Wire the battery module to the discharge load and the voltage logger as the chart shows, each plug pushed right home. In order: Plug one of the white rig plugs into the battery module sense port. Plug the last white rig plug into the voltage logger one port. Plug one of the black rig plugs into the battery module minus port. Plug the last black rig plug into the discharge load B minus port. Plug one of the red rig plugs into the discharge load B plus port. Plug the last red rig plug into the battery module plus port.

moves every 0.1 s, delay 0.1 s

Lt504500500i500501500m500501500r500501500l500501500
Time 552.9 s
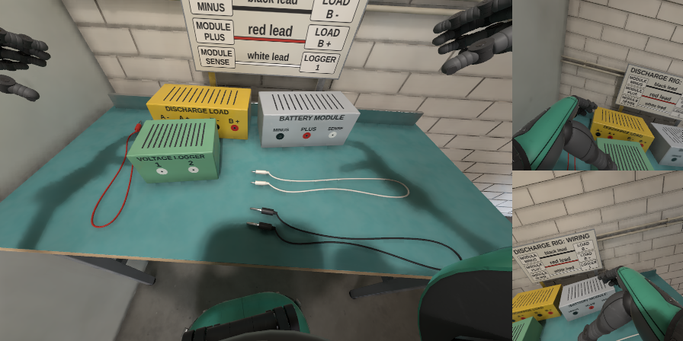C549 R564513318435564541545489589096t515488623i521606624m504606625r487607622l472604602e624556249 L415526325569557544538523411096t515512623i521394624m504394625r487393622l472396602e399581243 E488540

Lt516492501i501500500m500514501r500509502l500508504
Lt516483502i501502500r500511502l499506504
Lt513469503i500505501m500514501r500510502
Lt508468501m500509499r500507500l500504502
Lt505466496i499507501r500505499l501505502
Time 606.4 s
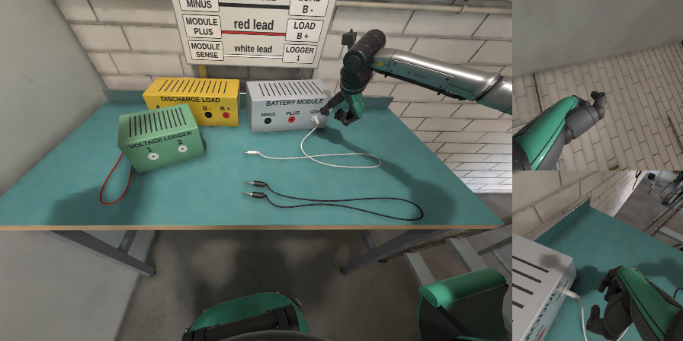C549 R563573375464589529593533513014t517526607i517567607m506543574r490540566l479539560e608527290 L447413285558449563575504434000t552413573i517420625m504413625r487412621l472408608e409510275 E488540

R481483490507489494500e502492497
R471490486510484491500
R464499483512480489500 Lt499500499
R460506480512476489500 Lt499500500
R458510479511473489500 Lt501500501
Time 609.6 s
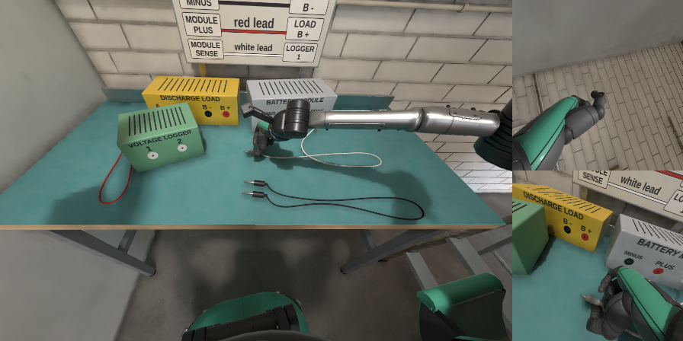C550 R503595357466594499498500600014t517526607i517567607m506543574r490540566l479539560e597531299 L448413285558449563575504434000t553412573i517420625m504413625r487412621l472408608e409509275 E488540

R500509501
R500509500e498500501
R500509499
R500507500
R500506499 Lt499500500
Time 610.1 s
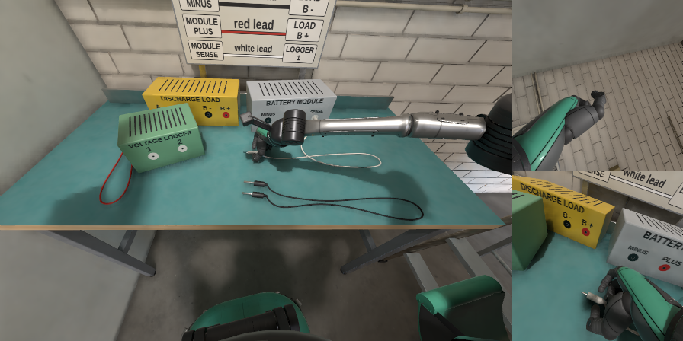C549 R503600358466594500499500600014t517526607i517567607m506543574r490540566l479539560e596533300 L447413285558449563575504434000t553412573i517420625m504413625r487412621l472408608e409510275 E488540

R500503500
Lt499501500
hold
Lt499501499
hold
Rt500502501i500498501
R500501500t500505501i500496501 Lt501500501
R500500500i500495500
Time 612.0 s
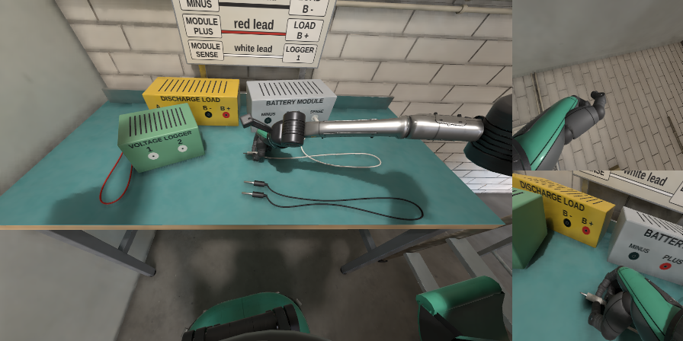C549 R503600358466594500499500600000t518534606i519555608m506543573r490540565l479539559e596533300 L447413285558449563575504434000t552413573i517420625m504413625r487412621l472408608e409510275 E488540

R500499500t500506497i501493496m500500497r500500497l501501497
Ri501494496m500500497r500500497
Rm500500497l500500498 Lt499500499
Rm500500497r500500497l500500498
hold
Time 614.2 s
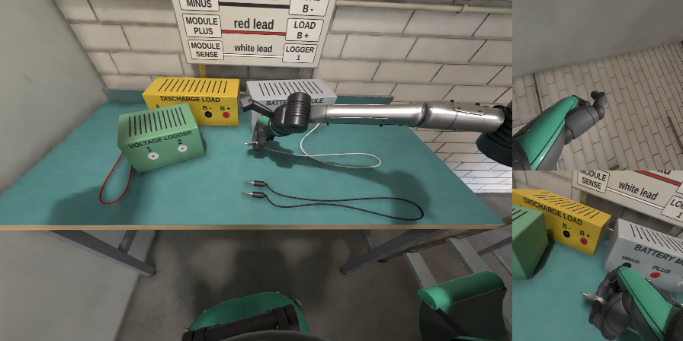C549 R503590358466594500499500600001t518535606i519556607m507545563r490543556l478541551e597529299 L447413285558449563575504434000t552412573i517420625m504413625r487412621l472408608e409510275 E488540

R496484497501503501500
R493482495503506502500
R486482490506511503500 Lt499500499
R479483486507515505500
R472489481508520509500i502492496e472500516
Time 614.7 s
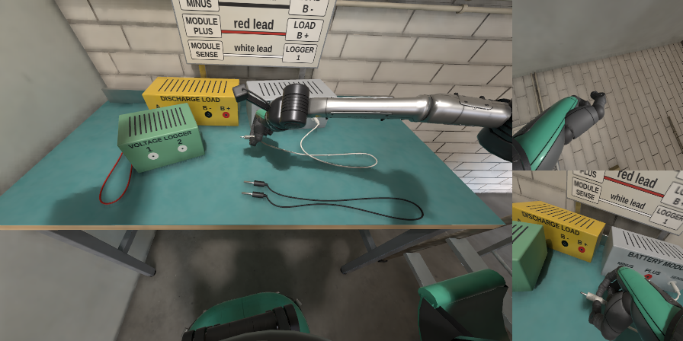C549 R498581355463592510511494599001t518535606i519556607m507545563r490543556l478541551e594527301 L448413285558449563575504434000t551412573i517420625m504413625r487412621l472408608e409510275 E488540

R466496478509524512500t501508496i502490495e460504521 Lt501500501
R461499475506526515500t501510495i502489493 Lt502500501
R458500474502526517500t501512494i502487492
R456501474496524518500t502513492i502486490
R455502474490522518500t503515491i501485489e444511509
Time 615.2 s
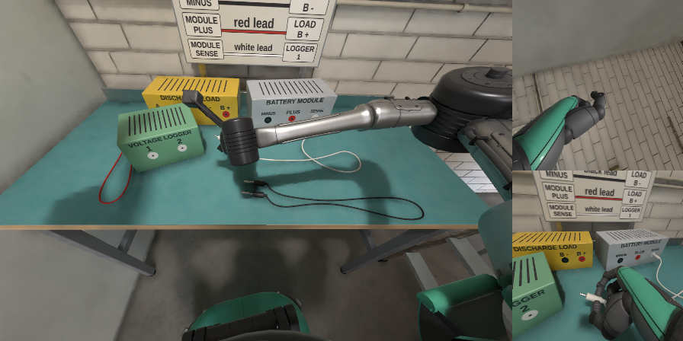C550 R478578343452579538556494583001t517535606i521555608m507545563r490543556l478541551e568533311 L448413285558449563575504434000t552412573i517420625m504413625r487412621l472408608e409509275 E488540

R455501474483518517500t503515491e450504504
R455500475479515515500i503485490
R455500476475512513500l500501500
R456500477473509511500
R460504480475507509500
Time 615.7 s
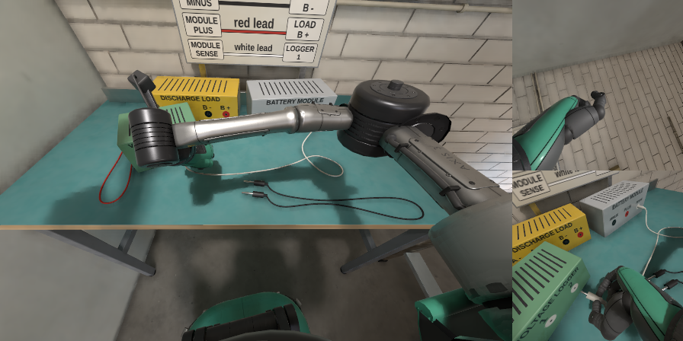C550 R453579329440576526573539556000t518535606i519555607m507545563r490543556l478542551e544538311 L448413285558449563575504434000t552413573i517420625m504413625r487412621l472408608e409509275 E488540

R466510483479505508500
R474513489484504506500
R481514494489502504500 Lt499500500
R488514500494501502500
R494513504t502513493i503486491
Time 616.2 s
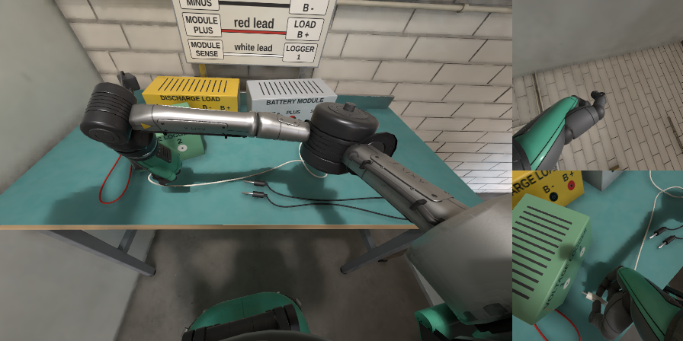C550 R437585322433574507572561534000t518535606i519555607m507545563r490543556l478542551e533545307 L448413285558449563575504434000t552413573i517420625m504413625r487412621l472408608e409509275 E488540

R497507505t501508496i502490494m500500499
R498502504t500505497i501493496 Lt499500499
R499500503
hold
R500500501m500500501
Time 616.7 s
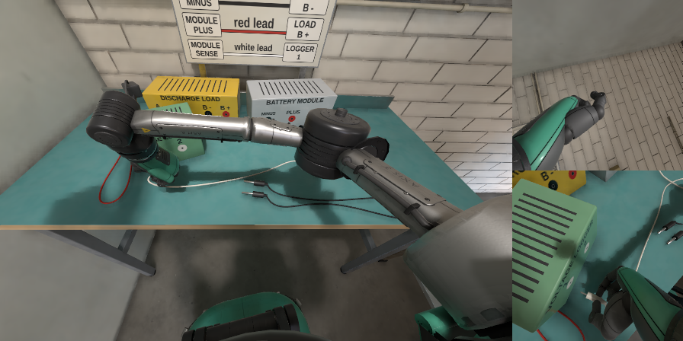C550 R436588324433574507572561533001t518535606i519555608m507545562r490543556l478542551e532545307 L448413285558449563575504434000t551412572i517420625m504413625r487412621l472408608e409509275 E488540

Lt501500501
Lt502500501
hold
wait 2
R500500502
R500501505500501500500
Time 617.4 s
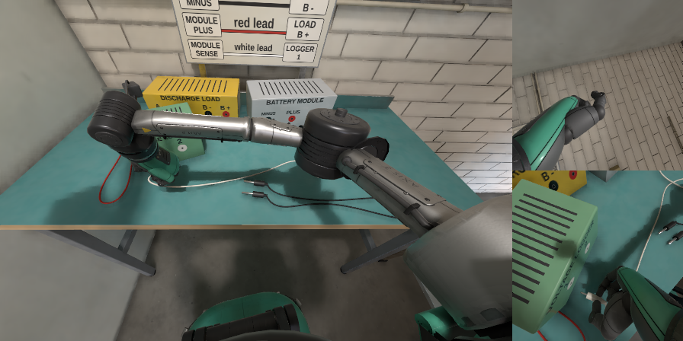C550 R436588325433574507572561533001t518535606i519555608m507545563r490543556l478542551e532545307 L448413285558449563575504434000t553413573i517420625m504413625r487412621l472408608e409509275 E488540

R500502507499501500500
R499502509499501500500e498495500
R498501509e497492500
R498500508e497491500
R498500506e497491501 Lt499500500
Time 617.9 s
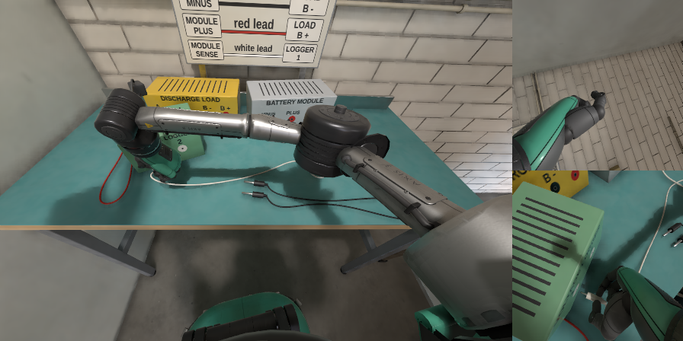C549 R435589329433574507572562532001t518535606i519555608m507545563r490543556l478542551e531543307 L447413285558449563575504434000t553413573i517420625m504413625r487412621l472408608e409510275 E488540

R498500505e496492501
R498500505e496494500
R498499505e497493500
R499499504
R499500503 Lt499500499
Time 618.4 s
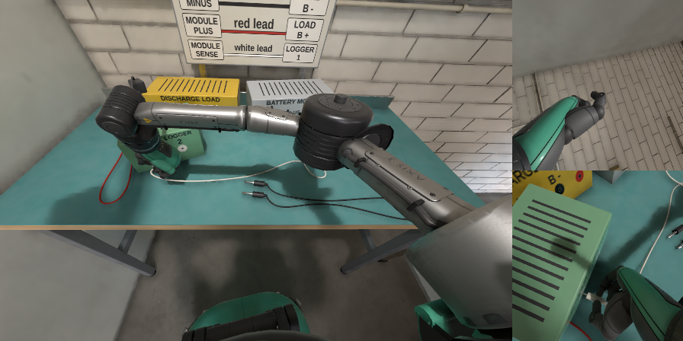C549 R434589332433574507572562532001t518535606i519556608m507545563r490543556l478542551e530539307 L448413285558449563575504434000t552413573i517420625m504413625r487412621l472408608e409509275 E488540

Rt501507497i502491495
Rt501508496i502489493 Lt499500499
Rt502510495i503488492
Rt502512494i502486491 Lt501500501
Rt502514493i500484489
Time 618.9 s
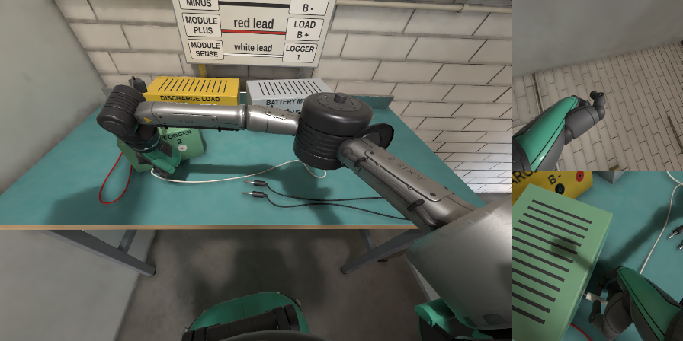C549 R434589332433574507572562532000t517535606i519555607m507545563r490543556l478542551e530539307 L448413285558449563575504434000t551412572i517420625m504413625r487412621l472408608e409509275 E488540

Rt502512494i503486491 Lt502500501
Rt502509495i502489493m500500499
R500499501500501499500t502506497i502492495
R499499502499502499500t502508496i502490493
R496498504498503499500t502510495i500488492
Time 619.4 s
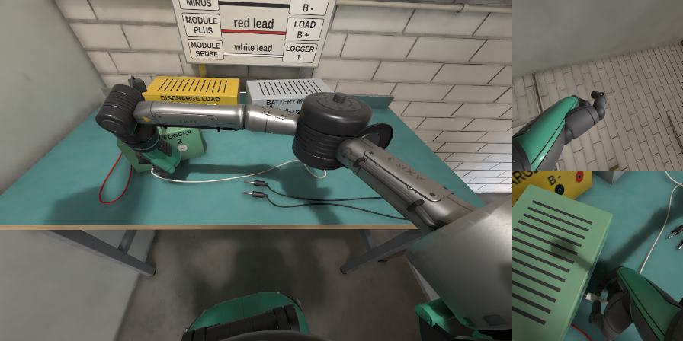C549 R434589332434575507573561530001t518535606i523556608m507545562r490543556l478542551e529539307 L448413285558449563575504434000t553413573i517420625m504413625r487412621l472408608e409509275 E488540

R495498506498504499500t502512494i499486490m500500501
R495498508498503499500t503513493i498484488
R496500508t504514492i502484488
R497500508500501500500i503484489
R497500508t505514493 Lt499500500
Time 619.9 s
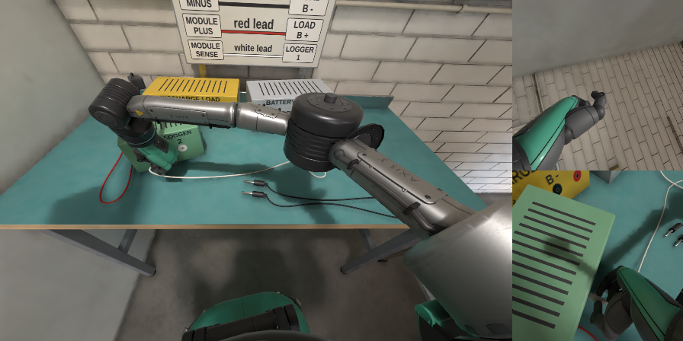C549 R432589334436576507575561525000t516535605i519556607m507545563r490543556l478542551e526539306 L448413285558449563575504434000t553413573i517420625m504413625r487412621l472408608e409509275 E488540

hold
R498500505
hold
hold
R501501501502497501500 Lt499500499
R503501497504494502500
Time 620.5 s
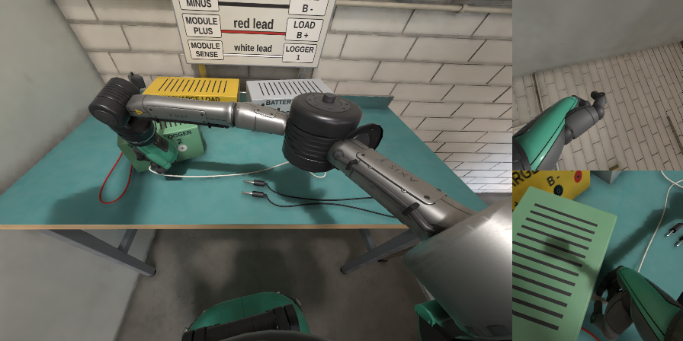C549 R432589335435575508574561527000t516535605i519555608m507545563r490543556l478542551e526539306 L448413285558449563575504434000t552413573i517420625m504413625r487412621l472408608e409509275 E488540

R503501497 Lt499500499
hold
Lt501500501
R501500498
Rt503511495i502488492
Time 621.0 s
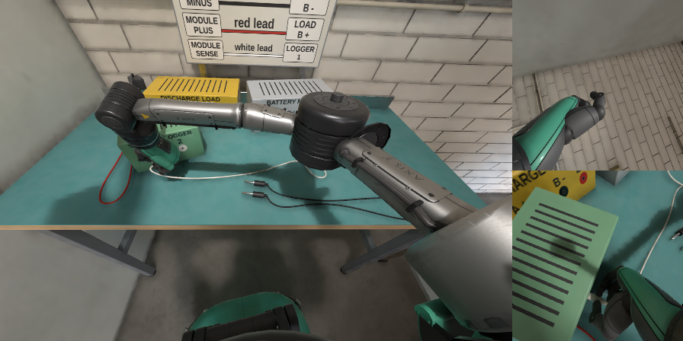C549 R433589334434574507572561531000t518535606i519555608m507545563r490543556l478542551e529539307 L447413285558449563575504434000t552413573i517420625m504413625r487412621l472408608e409509275 E488540

R500500499t501504498i501496497 Lt501500500
R500499500t500499500i500501500
Rt500498500
R500500500t500497500i499502500
Rt500497500i500502500
Rt500494502i499507500m500499502r500499501l500499501
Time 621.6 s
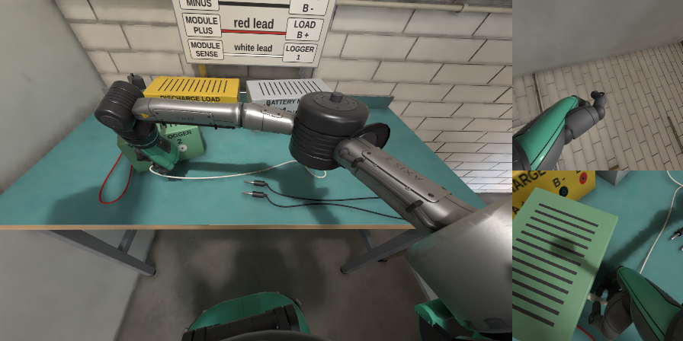C549 R433589334434575507572561531004t518532606i519557608m507545563r490543556l478542551e528539307 L448413285558449563575504434000t552413573i517420625m504413625r487412621l472408608e409509275 E488540

R501499499t499492501i498511500m500499505r500499502l501497503
R502497499t499495501i498509500m500498507r500498506l500499503
R505495498t500499499m500499507r500499504l501498506
R507493496i500501500m500500506r500498507 Lt499500500
R508491493l501500502
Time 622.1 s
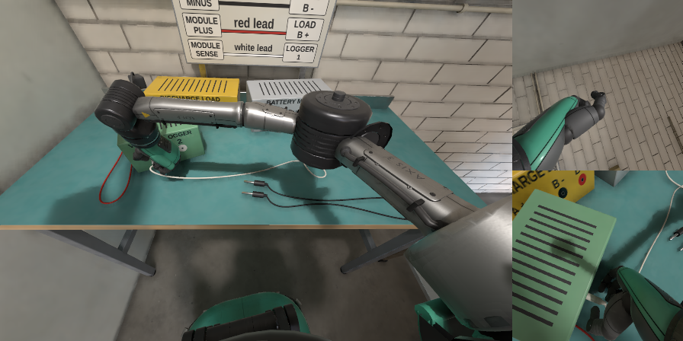C549 R434588334434575507573561531015t517526607i517568608m507543571r490541561l478540556e530538307 L447413285558449563575504434000t552413573i517420625m504413625r487412621l472408608e409509275 E488540

R510488491m500500503r500499504l500500502
R511486487l500500502
R512486485r500500501l500500502
R510487484 Lt499500499
R508488486
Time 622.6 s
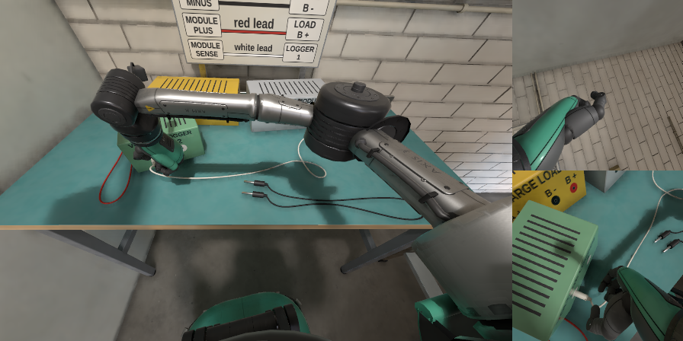C549 R440581327434574508572561531014t517526606i517568608m507543574r490540566l478539559e537535309 L448413285558449563575504434000t552413573i517420625m504413625r487412621l472408608e409509275 E488540

R506492490
R504495494 Lt501500501
hold
R500499499
hold
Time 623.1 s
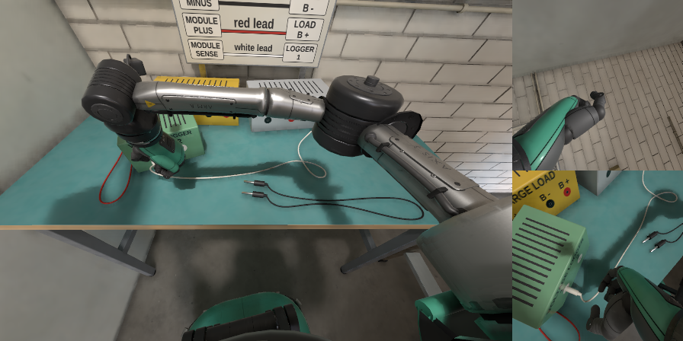C549 R442578324434574508572561531014t517526606i517568608m507543574r490540566l478540559e538534310 L448413285558449563575504434000t552413573i517420625m504413625r487412621l472408608e409509275 E488540

Lt501499500
hold
B498494503
B495485507
B492475512
B490466517
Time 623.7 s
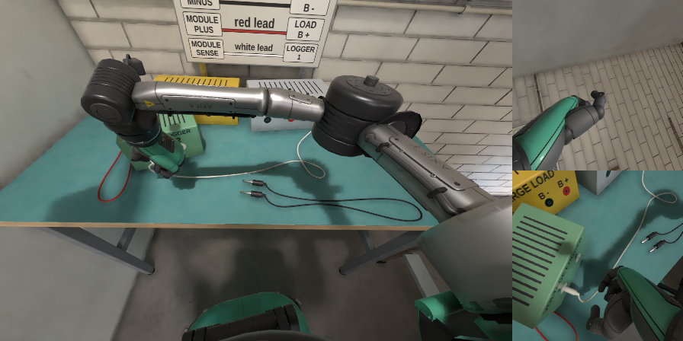C550 R442578323434575507573561531014t517526606i517568608m507543574r490540566l478540559e539534310 L447413285558449563575503434000t553412573i517420625m504413625r487412621l472408608e410509275 E488540

B488458521
B486453523
B486450524
Lt499501500 B486450524
B486453523
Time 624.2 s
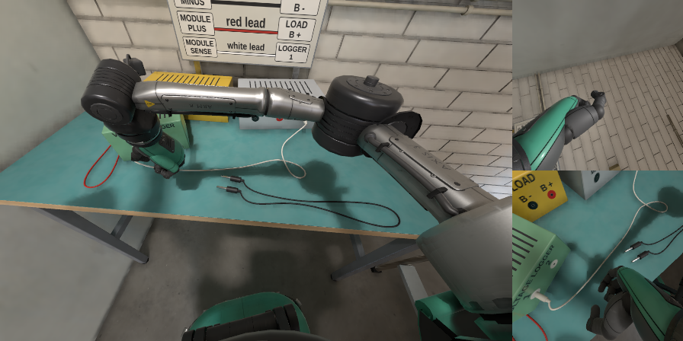C549 R442578324434574507572561531014t517526606i517568608m507543574r490540566l478540559e538535310 L448413285558449563575504434000t553412573i517420625m504413625r487412621l472408608e409509275 E488540

B488458520
Lt499500499 B490466517
Lt499500499 B492475513
B495485507
Lt501500501
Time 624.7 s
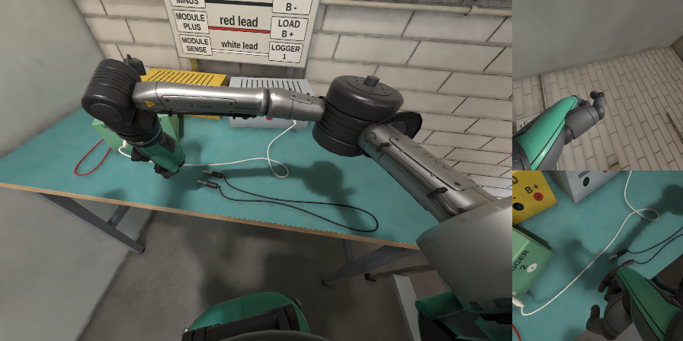C549 R442577324433574507572562531014t517526606i517568608m507543574r490540566l478540559e537535310 L448413285559449563575504434000t551412572i517420625m504413625r487412621l472408608e408509275 E488540

hold
hold
hold
hold
hold
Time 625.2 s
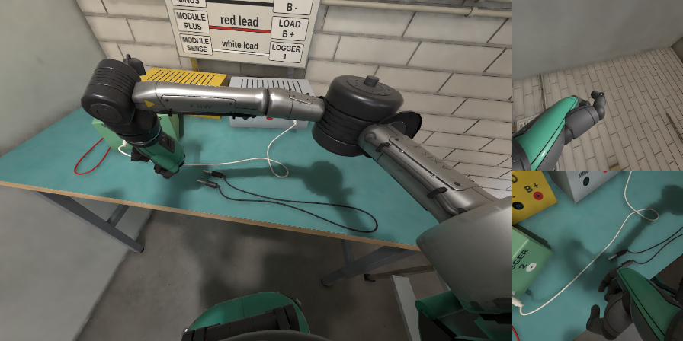C549 R442578323434575507572561531014t517526606i517568608m507543574r490540566l478540559e538534310 L448413285558449563575504434000t552412573i517420625m504413625r487412621l472408608e409509275 E488540

hold
hold
R503500499502499499500
R507500497505497497500
R513499496508494495500
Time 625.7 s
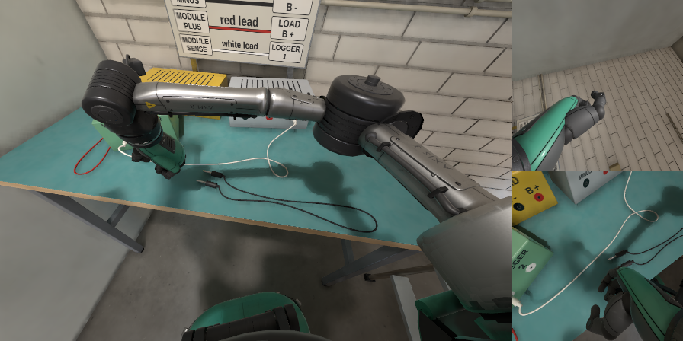C550 R443578323435576509573559535014t517526606i517568608m507543574r490540566l478540559e539534310 L447413285558449563575504434000t552412573i517420625m504413625r487412621l472408608e409509275 E488540

R519499494512491493500
R525500492516487491500
R529501491518484489500
R532500490517481487500
R532500490516479485500 Lt499500499
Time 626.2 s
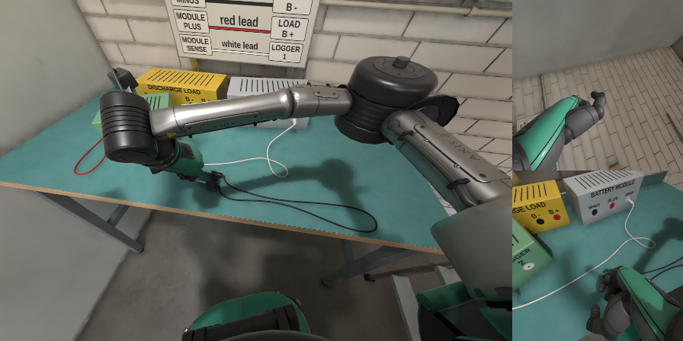C549 R458578319446583516567531567014t517526606i517568608m507543574r490540566l478540559e548527311 L447413285558449563575504434000t552412573i517420625m504413625r487412621l472408608e409509275 E488540

R532501491513477485500
R530503492509477485500
R525506493506479486500 Lt499500499
R520510494504482488500
R513513496503487491500 Lt501500501
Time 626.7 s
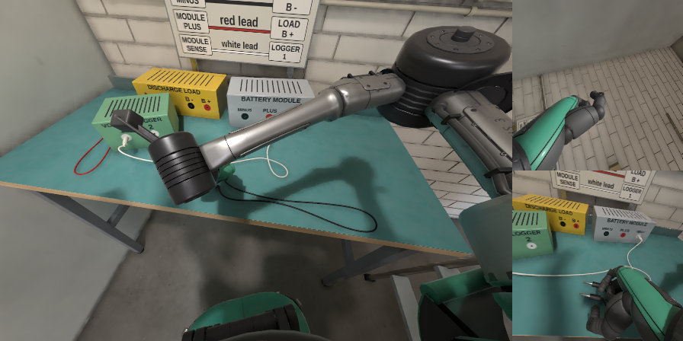C549 R473581315463592512539503592014t517526606i517568608m507543574r490540566l478540559e560521311 L448413285559449563575504434000t551412572i517420625m504413625r487412621l472408608e409509275 E488540

R508514498501491494500
R503513499500495497500
R499511500500498499500 Lt501500501
R498507500
R498503500
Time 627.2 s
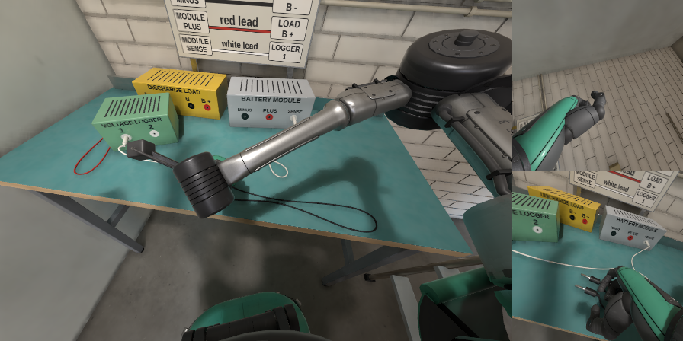C549 R475588315467594510530500595014t517526606i517568608m507543574r490540566l478540559e561522311 L448413285558449563575504434000t553412574i517420625m504413625r487412621l472408608e409509275 E488540

hold
hold
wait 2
R500502503
R500505506
R500509511 Lt499500499
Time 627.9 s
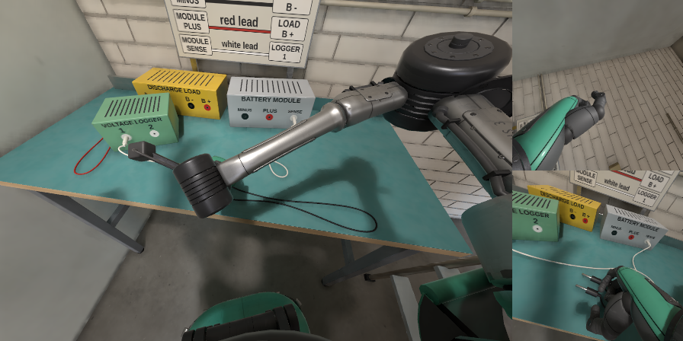C549 R474589316467594510531500595014t517526606i517568608m507543574r490540566l478540559e561523311 L448413285558449563575504434000t553412574i517420625m504413625r487412621l472408608e409509275 E488540

R500512514
R500514512
R500513509
R500511504 Lt499500499
R500509501501501500500
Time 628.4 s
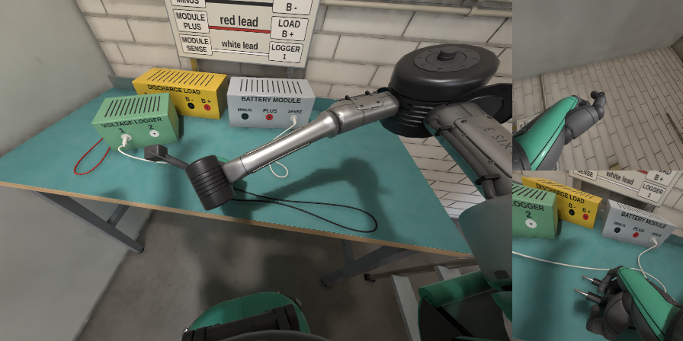C550 R474596321467594510531500595014t517526606i517568608m507543574r490540566l478540559e561526311 L448413285558449563575504434000t552412573i517420625m504413625r487412621l472408608e409509275 E488540

R500508499 Lt499500500
R499507497 Lt501500501
R499508496
R499509496
R500509497
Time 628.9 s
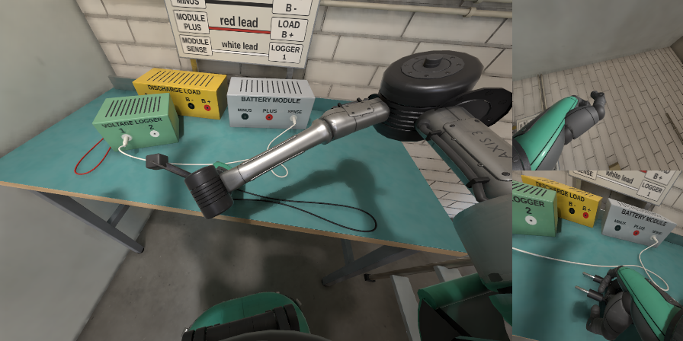C549 R474599320468594512532499595014t517526606i518567608m507543574r490540566l478540559e559528312 L448413285558449563575504434000t552412573i517420625m504413625r487412621l472408608e409510275 E488540

R499505498 Lt501500500
R500504498
hold
R500504499t500499501m499501500
Ri499499501
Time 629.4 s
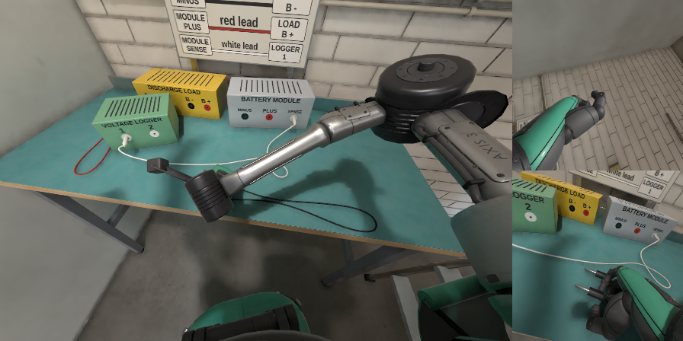C549 R474600320467594512532499595014t517527605i518568607m506543574r490540566l478540559e559529312 L448413285558449563575504434000t553412573i517420625m504413625r487412621l472408608e409509275 E488540

Rt499499502 Lt499500500
hold
hold
Rt500498502
Rt500499502 Lt499500500
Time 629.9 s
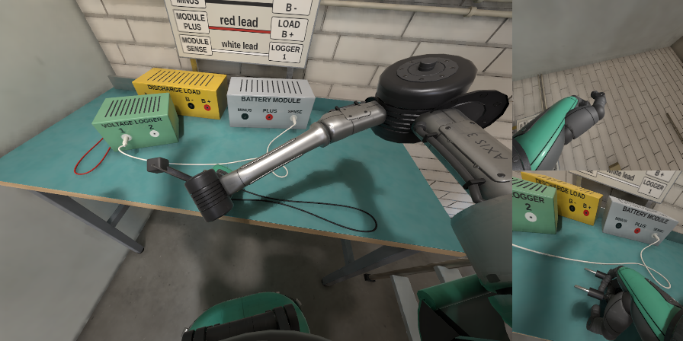C549 R473600320467594511532499595014t517527606i517568608m506544574r490540566l478540559e559529312 L448413285558449563575504434000t552412573i517420625m504413625r487412621l472408608e409509275 E488540

R500503498t500504501i500495500
R500501498
R500501499t500504500i501495500 Lt499500499
Ri501495500
R500500501i501495500
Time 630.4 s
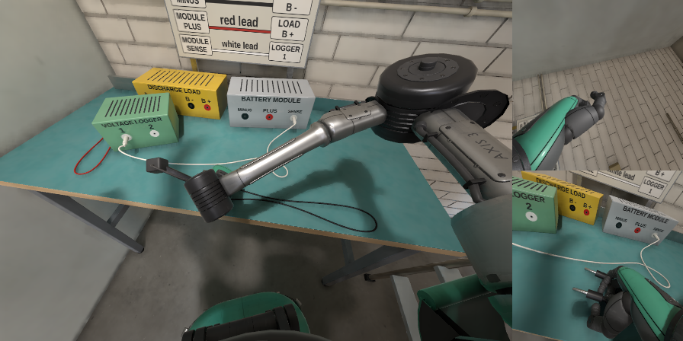C549 R474600319467594511531500595008t518530606i518563608m506544574r490540566l478540559e559529312 L448413285558449563575504434000t551412572i517420625m504413625r487412621l472408608e409509275 E488540

Rt500502500i500495500 Lt501500501
Rt500503500i500495500 Lt502500501
Rt500500499i500499500
Rt501506497i502493496m500500499r500501499
Rt502512494i503487492m501500497r500500497l500500497
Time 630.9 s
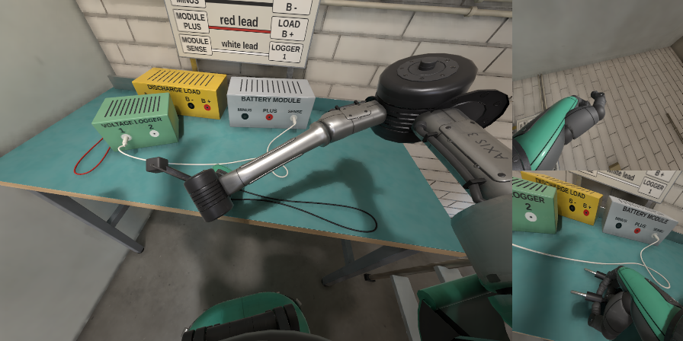C549 R474600320468594511532500595005t517532606i519560608m506544574r490540566l478540559e559529312 L448413285558449563575504434000t552412573i517420625m504413625r487412621l472408608e409509275 E488540

Rt501513494i502487492l501500497
Rt500507497i500492496m500500497r500500497
Rt500505498i499494497m500500497r500500497l501501498
R500499500m500500497l501501498
R500498500t501505497m500500497r499500497l500500498
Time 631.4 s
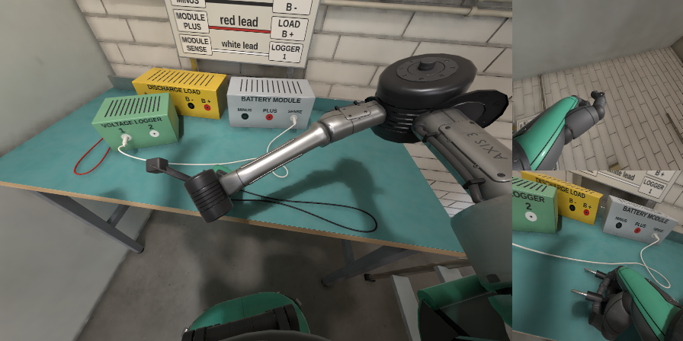C549 R473600319468594511532500595003t518533606i518559608m506544569r491540561l479540555e559529312 L448413285558449563575504434000t553412573i517420625m504413625r487412621l472408608e409509275 E488540

R500495500m500500497r499500497l500500498
R500493500
R500489500m500500497r500501498l500501498 Lt499500500
R500485500
R500483500m500500497r500501498l500501498
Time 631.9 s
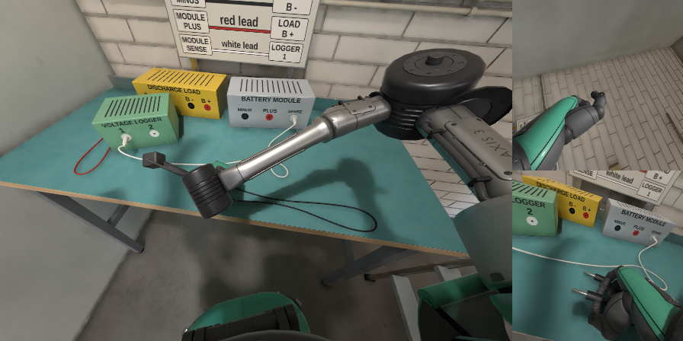C549 R474595320468594511532500595003t518534606i518559608m506544565r490541558l478541552e560526312 L448413285558449563575504434000t552412573i517420625m504413625r487412621l472408608e409509275 E488540

R500483500
R500488500 Lt499500499
Rm500501499r500502499
R500499500
Lt501500501
hold
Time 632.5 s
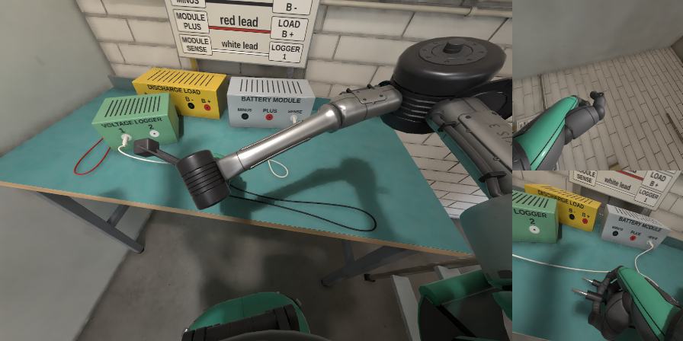C549 R473590319468594511531500595003t518534606i518559608m506545562r490543556l478542551e560524311 L448413285558449563575504434000t551412573i517420625m504413625r487412621l472408608e409509275 E488540

R500496500
R500492500 Lt501500500
R501487501501501501500 Lt501500500
R502483503502504503500
R504481506504508506500
R505482510506512509500
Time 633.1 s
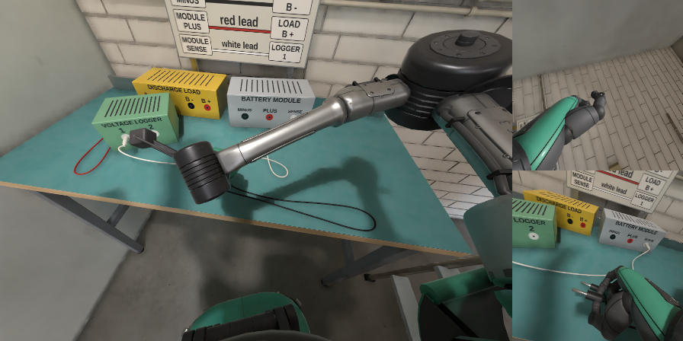C549 R474584321465593515536499593003t518534606i518559608m506545562r490543556l478542551e562521311 L448413285558449563575504434000t553412573i517420625m504413625r487412621l472408608e409509275 E488540

R507487514509517513500
R509494518511521516500
R510500521511524517500t499505497i501492495e493502501 Lt499500500
R510502524509526518500t499507496i502490494e488491500
R511501527506526519500t500506497i502492495e490493499
